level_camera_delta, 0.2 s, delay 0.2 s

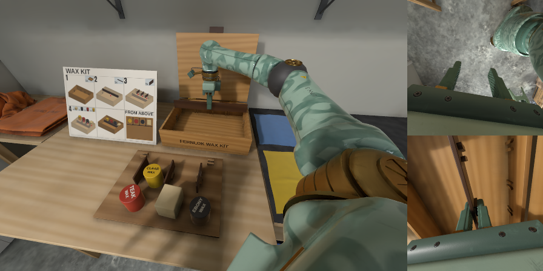R 28 322 598, 1 100 -1, 15 1 99, 11. L -343 198 -87, 0 100 -1, 91 0 -41, 54. Base. Head -46 40. Camera 436, 0 64 77, 100 0 0

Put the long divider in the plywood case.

R500501504500500500489 L500500500 B500500500 E500501
